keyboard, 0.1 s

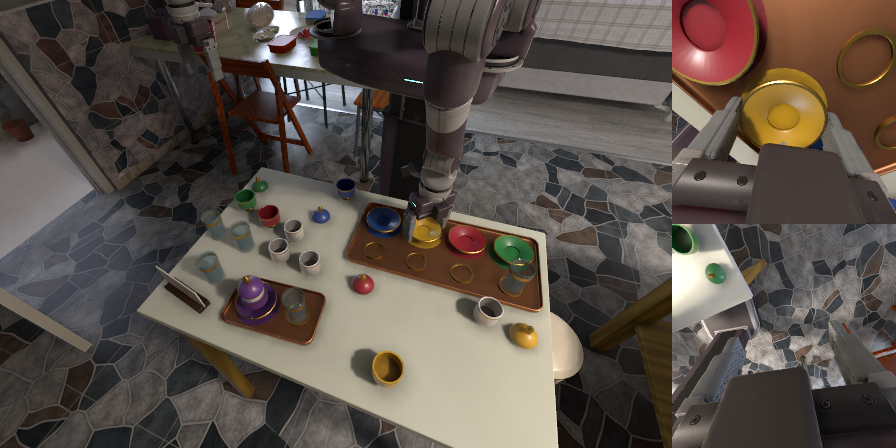R -367 334 868, 0 100 0, -83 0 56, 94. L 204 607 524, 1 100 1, -92 1 -38, 88. Base. Camera 1433, -3 74 67, 100 4 0

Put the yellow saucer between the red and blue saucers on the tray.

L> z6
